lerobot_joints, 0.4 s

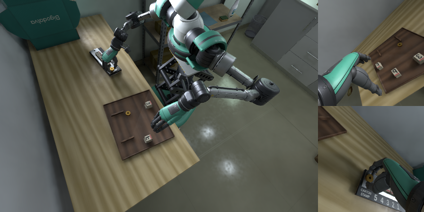R joints 58 41 -52 121 36 -85 48, 512 -86 46, -1 1 -100, 98 22 0, 24, tips 13 27 124, 24 66 124, 6 65 125, -10 40 60, -22 40 54. L joints 108 118 -79 133 89 -67 17, 383 417 175, 0 -1 -100, -100 1 0, 96, tips 15 12 123, 21 -106 124, 4 -106 125, -13 -107 122, -28 -104 102. Torso joints 169. Base. Camera 572 638 786, -27 -42 -86, -91 40 9
{"right_j1.pos": 57.7, "right_j2.pos": 41.1, "right_j3.pos": -51.9, "right_j4.pos": 120.8, "right_j5.pos": 35.8, "right_j6.pos": -84.6, "right_j7.pos": 47.8, "right_grip.pos": 25, "right_thumb_x.pos": 13.3, "right_thumb_y.pos": 26.9, "right_thumb_z.pos": 123.9, "right_index_x.pos": 23.9, "right_index_y.pos": 66.1, "right_index_z.pos": 124.5, "right_middle_x.pos": 6.1, "right_middle_y.pos": 64.8, "right_middle_z.pos": 124.6, "right_ring_x.pos": -9.6, "right_ring_y.pos": 39.8, "right_ring_z.pos": 60.1, "right_little_x.pos": -21.5, "right_little_y.pos": 39.7, "right_little_z.pos": 54.5, "left_j1.pos": 107.6, "left_j2.pos": 117.6, "left_j3.pos": -79.2, "left_j4.pos": 132.9, "left_j5.pos": 88.8, "left_j6.pos": -66.7, "left_j7.pos": 16.7, "left_grip.pos": 100, "left_thumb_x.pos": 15.1, "left_thumb_y.pos": 12.0, "left_thumb_z.pos": 123.1, "left_index_x.pos": 21.1, "left_index_y.pos": -105.7, "left_index_z.pos": 124.2, "left_middle_x.pos": 4.0, "left_middle_y.pos": -106.2, "left_middle_z.pos": 125.3, "left_ring_x.pos": -12.5, "left_ring_y.pos": -106.9, "left_ring_z.pos": 121.5, "left_little_x.pos": -28.1, "left_little_y.pos": -104.4, "left_little_z.pos": 102.2, "t1.pos": 169.1, "forward.pos": 0.0, "left.pos": 0.0, "turn_left.pos": 0.0}

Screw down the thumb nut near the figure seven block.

{"right_j1.pos": 61.0, "right_j2.pos": 45.6, "right_j3.pos": -49.7, "right_j4.pos": 109.3, "right_j5.pos": 72.7, "right_j6.pos": -69.1, "right_j7.pos": -10.8, "right_grip.pos": 27, "right_thumb_x.pos": 14.3, "right_thumb_y.pos": 26.4, "right_thumb_z.pos": 123.9, "right_index_x.pos": 24.0, "right_index_y.pos": 66.5, "right_index_z.pos": 124.3, "right_middle_x.pos": 6.1, "right_middle_y.pos": 66.2, "right_middle_z.pos": 124.5, "right_ring_x.pos": -9.7, "right_ring_y.pos": 39.8, "right_ring_z.pos": 60.2, "right_little_x.pos": -20.5, "right_little_y.pos": 39.9, "right_little_z.pos": 54.1, "left_j1.pos": 107.6, "left_j2.pos": 117.6, "left_j3.pos": -79.3, "left_j4.pos": 132.9, "left_j5.pos": 88.8, "left_j6.pos": -66.7, "left_j7.pos": 16.7, "left_grip.pos": 100, "left_thumb_x.pos": 15.1, "left_thumb_y.pos": 12.0, "left_thumb_z.pos": 123.1, "left_index_x.pos": 21.1, "left_index_y.pos": -105.7, "left_index_z.pos": 124.2, "left_middle_x.pos": 4.0, "left_middle_y.pos": -106.2, "left_middle_z.pos": 125.3, "left_ring_x.pos": -12.5, "left_ring_y.pos": -106.9, "left_ring_z.pos": 121.5, "left_little_x.pos": -28.1, "left_little_y.pos": -104.4, "left_little_z.pos": 102.2, "t1.pos": 169.1, "forward.pos": 0.0, "left.pos": -0.1, "turn_left.pos": 0.0}
